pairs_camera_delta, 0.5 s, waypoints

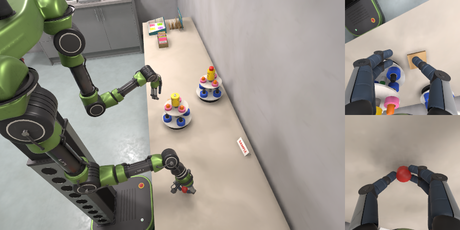R 63 370 1023, 8 68 73, -80 -39 45, 24, tips 0 -20 145, 12 21 146, -12 21 146. L -99 -136 1382, 7 68 73, 36 -70 61, 41, tips 0 30 146, 12 -29 147, -12 -28 146. Base. Camera 1044, -7 -68 -73

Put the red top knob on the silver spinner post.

R: position x=-15 y=-114 z=+17 rotation rx=-1.0 ry=-10.3 rz=-10.5 grip=-15 thumb thumb_x=+0 thumb_y=+9 thumb_z=-2 index index_x=+0 index_y=-7 index_z=-2 middle middle_x=+0 middle_y=-7 middle_z=-2 | L: position x=+0 y=+0 z=+0 grip=-1 thumb thumb_x=+0 thumb_y=+0 thumb_z=-1 index index_x=+0 index_y=+0 index_z=+0 middle middle_x=+0 middle_y=+0 middle_z=+0 | base forward=+0 left=+0 turn_left=+0.0
